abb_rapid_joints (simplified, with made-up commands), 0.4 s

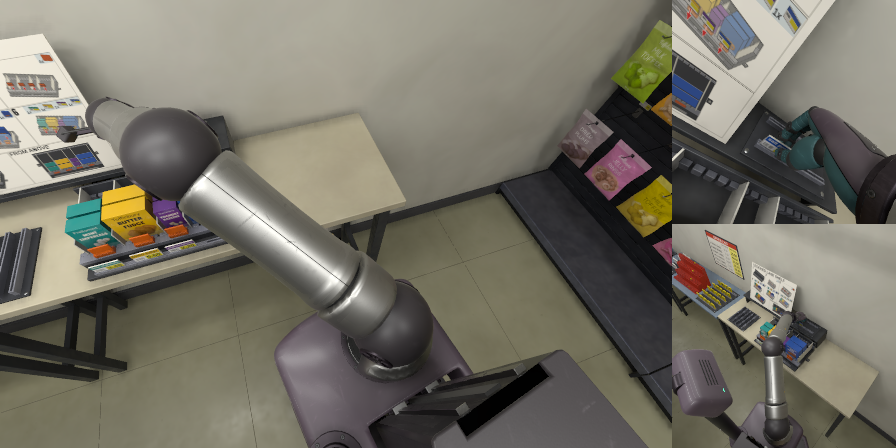R joints -35 55 -17 60 -26 31 57, 747 261 109, 15 -3 -99, 98 -16 15, 0, tips 15 41 125, 24 54 126, 7 55 125, -10 41 64, -21 39 58. Torso joints 703. Base. Camera 3 123 693, 45 -24 -86, -47 -88 0
MoveAbsJ [-34.6,55.4,-16.7,59.9,-26.2,30.9,57.3], v10, fine, tool0;
g_MoveTo 0.0;
Set_thumb [14.9,40.6,124.6];
Set_index [24.0,54.1,126.2];
Set_middle [6.6,54.5,125.3];
Set_ring [-9.5,40.7,64.0];
Set_little [-21.3,39.0,57.7];
Set_torso [703.4];
Set_base [0.0,0.0,0.0];

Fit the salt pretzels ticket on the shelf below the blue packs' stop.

MoveAbsJ [-34.4,54.8,-16.3,59.5,-26.1,31.8,56.6], v10, fine, tool0;
g_MoveTo 0.2;
Set_thumb [16.8,53.6,120.0];
Set_index [22.3,46.8,123.7];
Set_middle [5.4,49.2,122.5];
Set_ring [-10.5,40.6,58.5];
Set_little [-20.7,39.8,53.2];
Set_base [0.0,-0.1,0.0];
